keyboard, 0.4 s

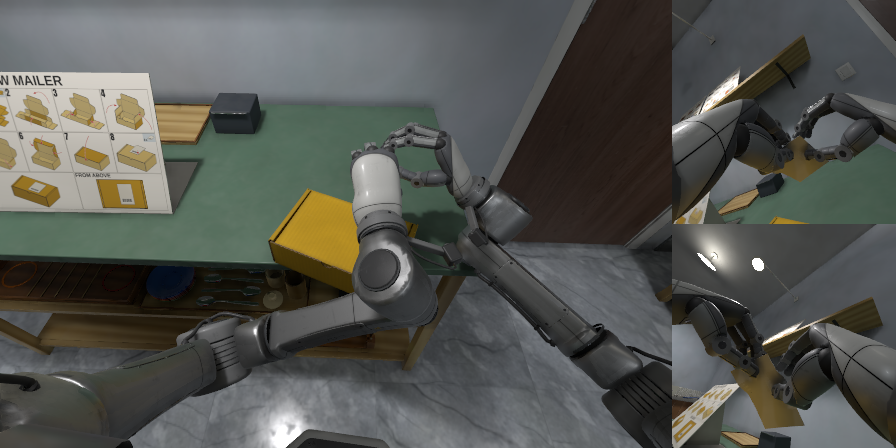R 96 356 462, -94 15 30, -6 -96 28, 21, tips 15 30 134, 23 67 136, 6 68 135, -11 68 131. L 69 353 422, 1 56 83, 14 82 -56, 0, tips 18 -47 132, 25 -58 135, 6 -57 135, -12 -53 131. Base. Camera 561, 0 76 65, 100 0 0

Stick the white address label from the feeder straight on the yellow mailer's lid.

R> z28 thumb -2 -11 -1 index 1 6 -1 middle 0 5 0 ring 0 7 1
